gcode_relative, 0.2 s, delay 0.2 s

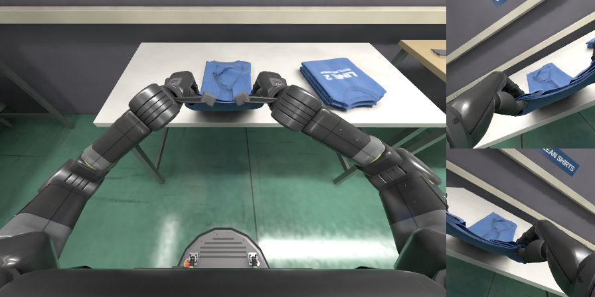R 526 -101 197, 47 16 -87, 88 -6 47, 0, tips 16 41 124, 23 52 126, 3 49 126, -12 46 122, -27 49 109. L 528 88 196, 47 -17 -87, -88 -4 -47, 0, tips 16 -37 125, 22 -52 126, 3 -51 126, -12 -47 122, -28 -49 109. Base. Head 0 52. Camera 102 0 535, 56 0 -83, 0 -100 0

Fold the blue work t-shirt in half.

T1 G91 G1 X6.6 Y0.0 Z13.2 A0.0 B5.2 C0.0 S0.0
T2 G91 G1 X6.5 Y-0.3 Z13.3 A0.0 B5.6 C-0.1 S0.0
